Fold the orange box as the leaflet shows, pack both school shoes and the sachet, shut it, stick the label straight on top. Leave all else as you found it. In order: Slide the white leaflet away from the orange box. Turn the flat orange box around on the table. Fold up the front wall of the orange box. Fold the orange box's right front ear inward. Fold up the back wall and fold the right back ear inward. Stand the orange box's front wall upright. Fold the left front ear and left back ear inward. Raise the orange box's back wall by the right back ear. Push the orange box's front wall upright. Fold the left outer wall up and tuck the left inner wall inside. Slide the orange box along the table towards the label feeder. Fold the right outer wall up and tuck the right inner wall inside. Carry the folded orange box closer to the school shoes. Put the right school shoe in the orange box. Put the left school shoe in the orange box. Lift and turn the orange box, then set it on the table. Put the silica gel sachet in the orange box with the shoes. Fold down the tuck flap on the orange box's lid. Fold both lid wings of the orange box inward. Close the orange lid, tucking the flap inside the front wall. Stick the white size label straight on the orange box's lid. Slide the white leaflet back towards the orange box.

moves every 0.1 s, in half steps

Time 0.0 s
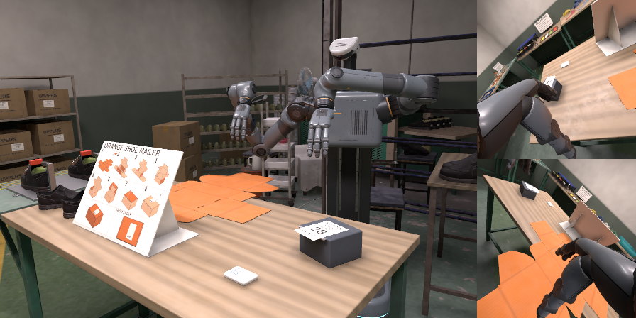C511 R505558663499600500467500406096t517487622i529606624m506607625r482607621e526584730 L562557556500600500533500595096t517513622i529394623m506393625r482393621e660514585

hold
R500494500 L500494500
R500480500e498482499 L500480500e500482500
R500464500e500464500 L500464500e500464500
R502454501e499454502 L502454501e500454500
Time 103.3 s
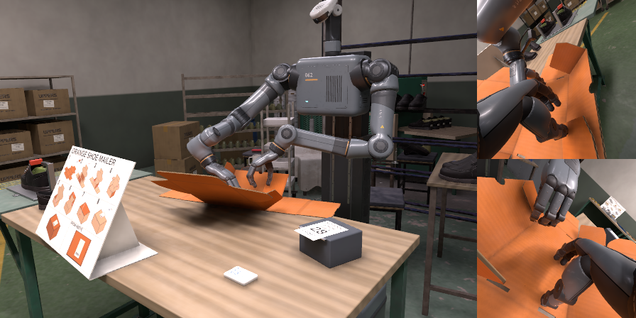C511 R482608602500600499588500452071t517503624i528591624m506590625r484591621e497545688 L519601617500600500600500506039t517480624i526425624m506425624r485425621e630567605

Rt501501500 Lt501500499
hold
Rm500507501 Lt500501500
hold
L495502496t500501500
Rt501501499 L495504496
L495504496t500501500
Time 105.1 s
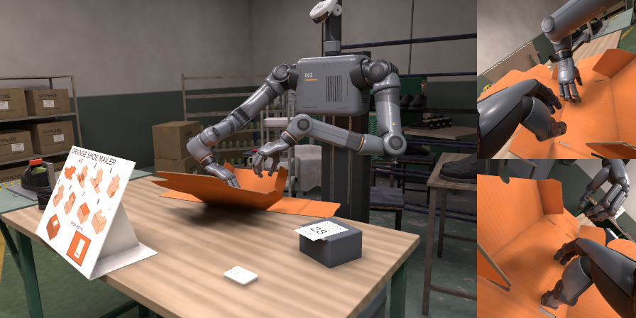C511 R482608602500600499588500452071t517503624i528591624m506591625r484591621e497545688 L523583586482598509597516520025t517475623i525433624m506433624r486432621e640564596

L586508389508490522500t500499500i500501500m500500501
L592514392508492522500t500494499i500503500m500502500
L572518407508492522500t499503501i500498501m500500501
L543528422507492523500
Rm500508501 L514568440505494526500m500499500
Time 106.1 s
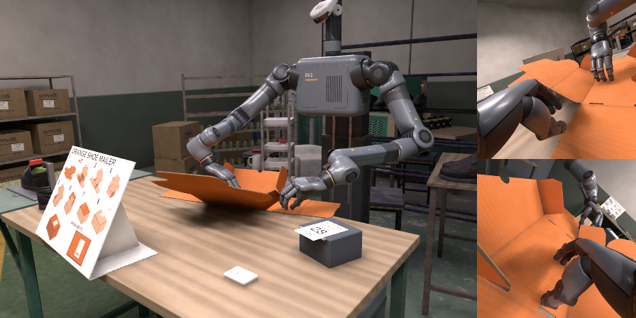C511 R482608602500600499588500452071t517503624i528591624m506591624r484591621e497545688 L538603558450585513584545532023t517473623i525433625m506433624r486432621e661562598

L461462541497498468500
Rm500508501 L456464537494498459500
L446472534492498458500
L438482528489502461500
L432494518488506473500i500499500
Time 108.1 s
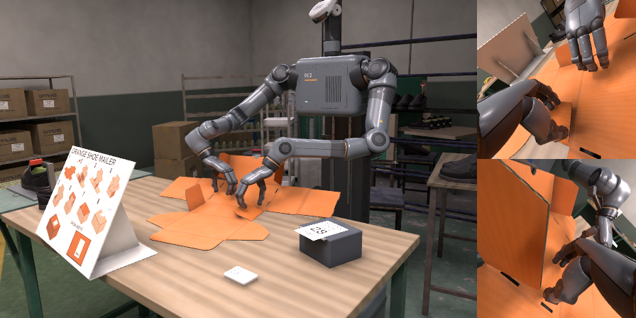C511 R480600604498600494588499452050t517514624i526578625m506583625r484580621e495543695 L508604568495600500597505523052t517486624i527416625m506419625r484420621e621560592

R447448542452496516500t500508500i500495500m500489500r500495500 L514458534498502499500i501487498
R442462539452496516500t500502500i500497500m500495500r500495500 L512466550500514497500i500500501
R446480521459496514500t500502500m500497500 L508486565501528496500i499507501
R448494475477496507500t500503500i500497500 L494502579499544494500i499509501
R452502435493498502500t501513498i499492499m500495499 L481512586501552493500
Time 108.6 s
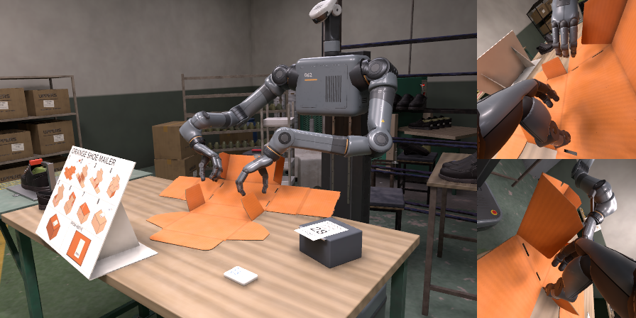C511 R465591609487591459590493457035t517521624i526571625m506573625r485572621e496543708 L509598583497600499600503503063t516492623i527412624m506414624r484414621e623560592

R456504423t500502500i500499500m500499500 L481526576502538494500
R464506432t500498500i500503500 L487538559502518497500
R473502441 L494544541500506500500
R479500448 L498544522500502500500e498502503
R487502467 L501542508e500494487
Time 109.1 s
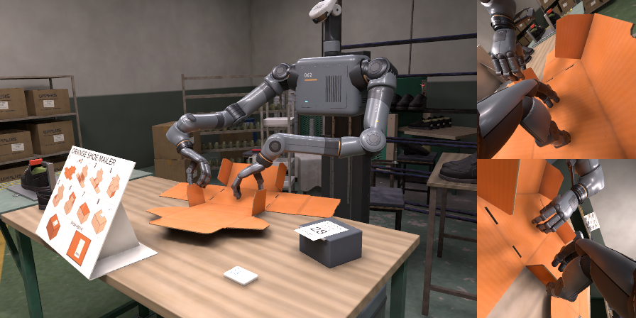C511 R456591591488590459590493457033t517522623i526572624m506572625r485572621e493539685 L507608597500600500599500485062t516492623i527414624m506414624r484414621e619560593

R495502486t500499500 L500536500e501494488
L501526498
L503526500
Lt501497501
L504526498m500498501
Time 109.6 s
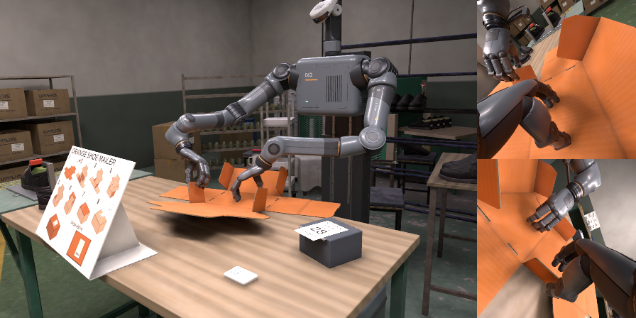C511 R455591590487590459590494457034t517522623i526572624m506572625r485572621e493539683 L506609598500600500599500485064t516495623i527414624m506416624r484414621e618559591

Lt501495501i500500501
hold
R494504498 Lt501494501m500497502
R492506497 Lt501497500
Lt501495500i500502500m500500501
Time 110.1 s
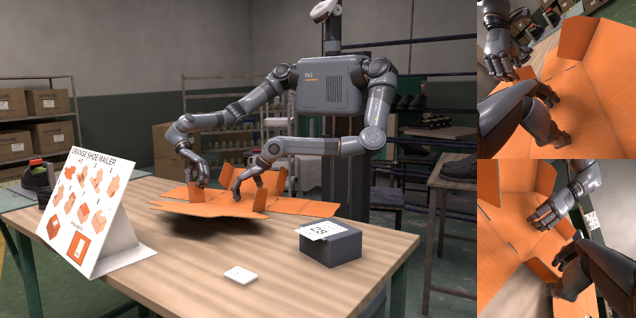C511 R455591589487590459590494457034t517522623i526572624m506572625r485572621e493539683 L506609598500600500599500485063t516495624i527415625m506415624r484414621e618559591

R498504496 Lt501491500i500504500m500501500
Lt501488500i500505500m500501500
L507526498t501489500
Rt500504500i500497500m500496500r500495500 Lt501491500i500503500
R499504494i500496500m500495500r501494500 Lt501493500m500500501
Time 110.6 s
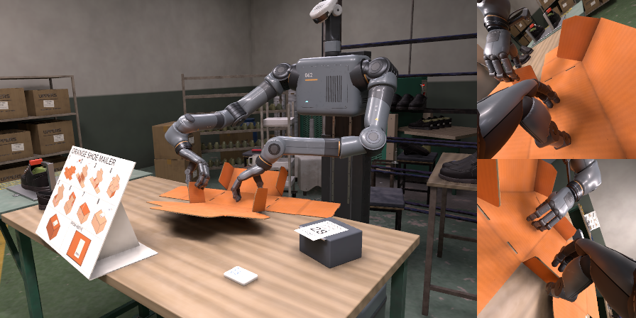C511 R455591589487590459590494457030t517523623i526570624m506570625r485569621e493539683 L506609598500600500599500485063t516495623i527415625m506416624r484414621e618559591

R502504491503500500500t500504500i500496500m500495500r501494500 Lt501494500i500502499
R503504492504500501500t500504500i500496500m500495500r501494500 Lt501495500i500501499m500499500
R503504492i500496500m500495500r501494500
R501504493502500501500t500503500i500496500m500495500r501494500 Lt501496501i500498501
R501502493503500500500t500504500i500496500m500495500r501494500 L504526498
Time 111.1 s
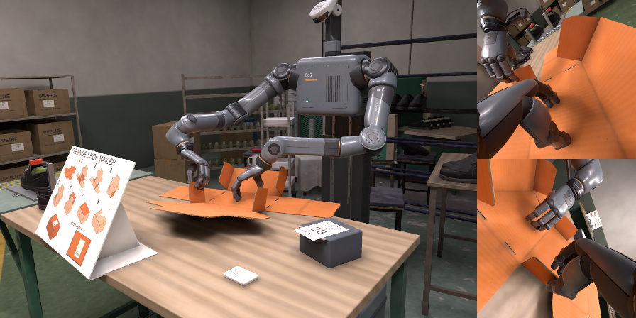C511 R456592588486591461590495457018t517528623i525564624m506562625r486560621e493539681 L506609598500600500599500485062t516495623i527417625m506415624r484414621e618559591

R501502493504502501500t500504500i500496500m500495500r501494500
Rt500504500i500496500m500495500r501494499 Lt501497500i500498500
Rt500504500i500496500m500495500r500494499
R498504499503500500500t500505500i500496500m500495500
Rt500505500i500496500m500495500r500498500
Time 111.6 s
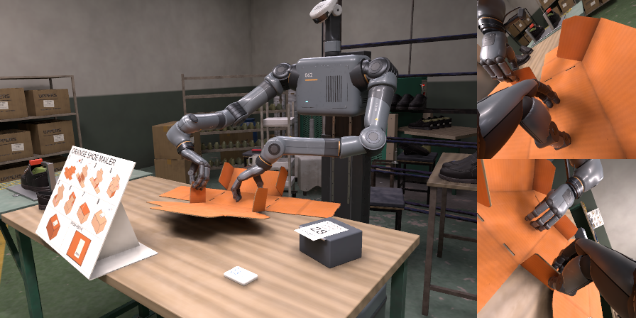C511 R457592587485592464590497456006t517534624i525558625m506554625r487552621e493538681 L506609598500600500599500485062t516495623i527417625m506415624r484414621e618559591

Rt500505500i500495500m500496500
Rt500499500i500495500
Rt500499500i500495500
Rt501510497i500497498m500497498r500496500
Rt502521493i499493496m500495497
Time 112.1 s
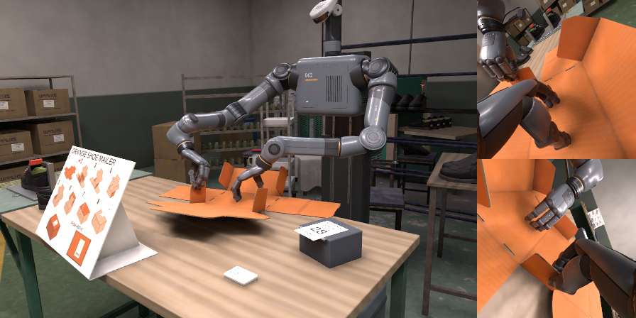C511 R457592587485592464590497456001t517535624i524552624m506552625r487551621e493538681 L506609598500600500599500485062t516495623i527417625m506415624r484414621e618559591

Rt503528488i499490494m500493496r500496498
Rt503526489m500492496r500494497
hold
R497502498r500495498
R502498501503504502500
R517490514510510513500t504525490r500494497
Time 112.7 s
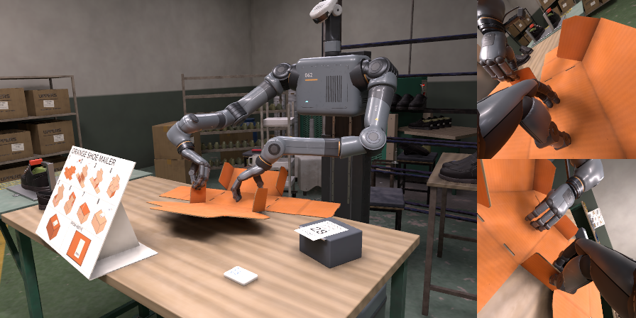C511 R457592587484592465589498455000t516538623i524552623m506552625r487551621e493539682 L506609598500600500599500485062t516495623i527417625m506415624r484414621e618559591

R532482527514518521500
R539484538514524518500
R537492544508524509500t505526489i499492497r500496498 L504526498
R532502547501520498500
R525508550496514492500e511506567
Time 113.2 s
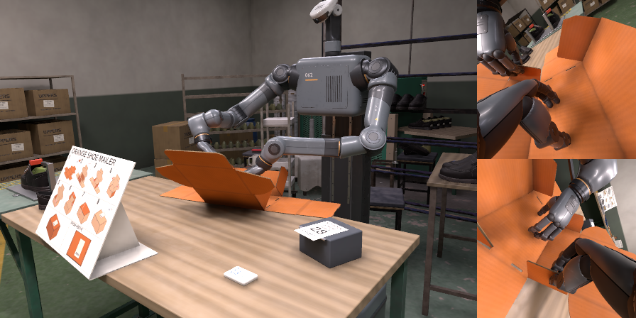C511 R467588597468591476580513441000t516537624i524551623m506551624r487551621e495543701 L506609598500600501599500484063t516495623i527417625m506415624r484414621e618559591

R516514548496504489500
R506520545495494486500
R498526542495484486500
R495532536493476489500
R492536529492472494500
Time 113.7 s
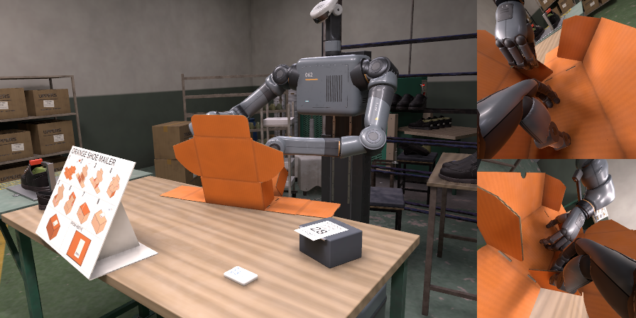C511 R470592608478592467586502448000t515537624i524551623m506551624r487551621e497543712 L506609598500600500599500484063t516495623i527417625m506415624r484414621e618559591

R492536519495476496500
R492530507500486497500 L504526495
hold
hold
R491518495 L504490498i500498500
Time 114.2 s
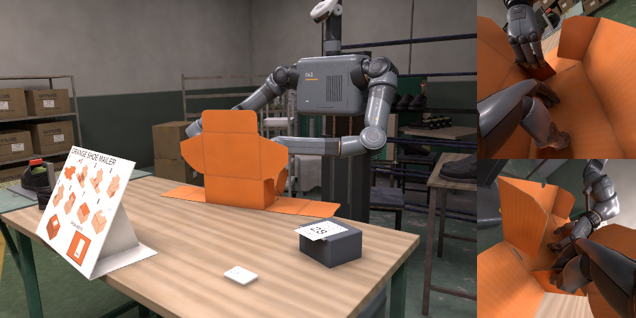C511 R471594611482591462591501459000t516538623i524552624m506551624r487550620e497543712 L506609598500600500599500485062t516494623i527416625m506414624r484414621e618559591

L505452504t501499501i500497500m500499501r500499500
L501418518502500504500t500504500i500495500m500496500r500496500
Rt506525489i499489495 L506410541501500506500t500507500i501493500m500493500r499494500
L514414569501500506500r499494500
L516426593501502506500
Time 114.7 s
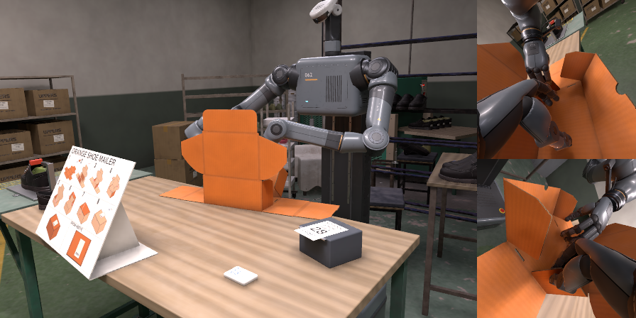C511 R470595611482591463591501459000t516538623i524552624m506551624r487550620e497543712 L508593604498600501599502485072t516497623i528409625m506409624r483409621e620559591

L516456603501504506500
L518482610501504506500e502512520
L524498620502504504500e502510514
L525502628504506505500e498514529
L521504623504508505500
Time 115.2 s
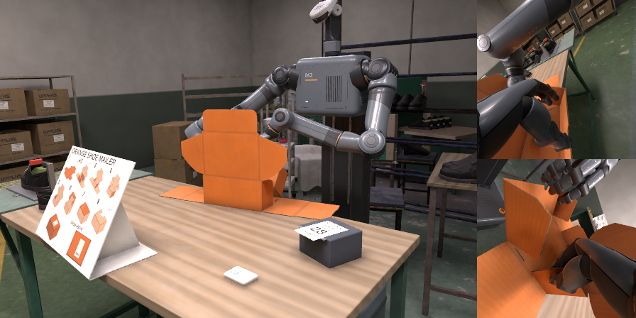C511 R470595611483591463591501459000t517538623i524553624m506551624r487550620e497543712 L515585639492600502598509481075t517499623i528408625m506407624r483407621e620563598

L517508609501506506500
L506522581501506506500
L495540555502508504500
L487556530503506502500
L480562512502506501500
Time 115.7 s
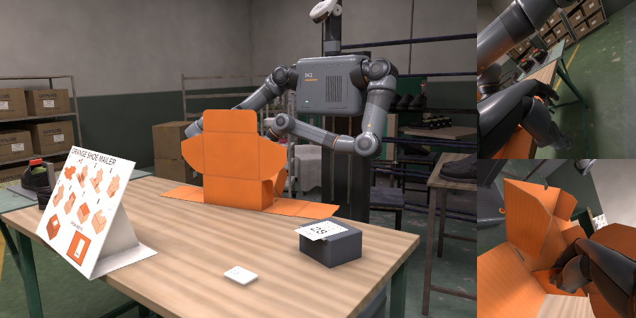C511 R470595611483591463591501459000t517538623i524553624m506551624r487550620e497543712 L516592659487599504596513475075t517499623i528408625m506407624r483407621e620566606

L472542484
L468514460
L471492449502500501500
L472482451
L474486449
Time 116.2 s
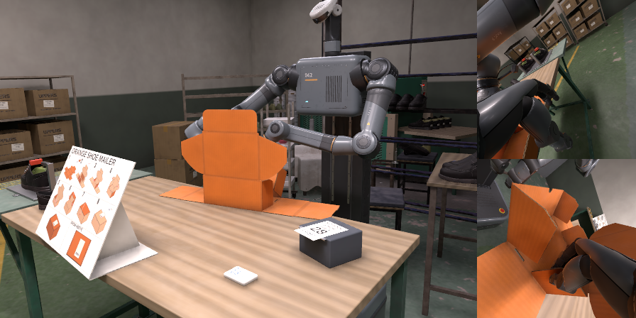C511 R470595611482591463591501459000t516538623i524553624m506551624r487550620e497543712 L509596652486599504595514473075t517499623i528408625m506407624r483407621e617564603

L474494449
L476500456
L479506461
L487506477r500501500
L495502491
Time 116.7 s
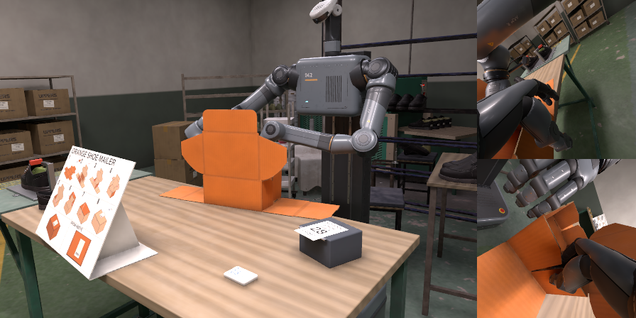C511 R470595611482591463591501459000t517538623i524553624m506551624r487550620e497543712 L503595640487599504595514474075t517499623i528408625m506407624r483407621e614561598

hold
L498502499
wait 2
L500502500
hold
L499502502r500500499
hold
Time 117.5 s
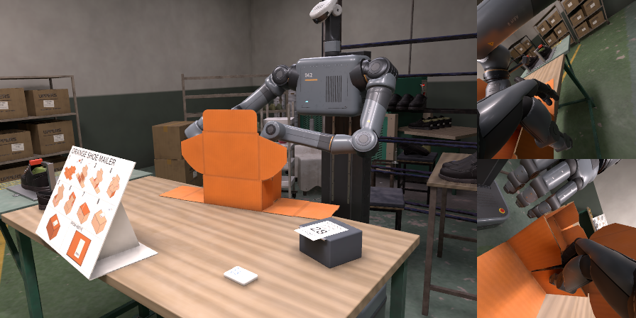C511 R470595611482591463591501459000t517538623i524553624m506551624r487550620e497543712 L503595640487599504595514474075t517500623i528408625m506407624r483408621e615561598

hold
Lr500499500
R496512502494502501500 L496500495
R496512502485502506500 L495500491
R495512504477502510500 L493502489r500499501
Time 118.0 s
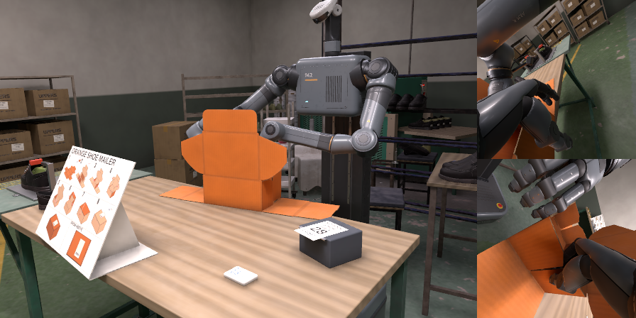C511 R470595611479587456591501458000t517538623i524553624m506551624r487550621e498544714 L503595639487599504595514474075t517500623i528408625m506407624r483407621e614561598

R495512504473502512500 L493502489
R495512504473502512500 L495500491
R496512502473502512500t506524489r500494497
R498510503473504512500
R495510504471504511500
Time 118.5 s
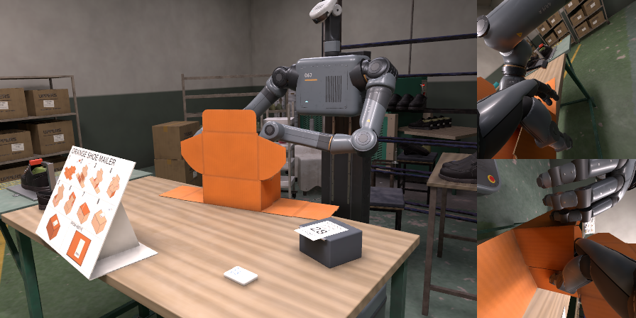C511 R470595611469571437590500457000t517538623i524552624m506552625r487551621e506549723 L502595638487599504595514474075t517500623i528408625m506407624r483406621e614561597

R495508504477502510500
hold
R497506500 Lr500500499
hold
Lr500500499
hold
hold
Lr500499500
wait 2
R498506499494500501500t505521492i499492497 Lr500499501
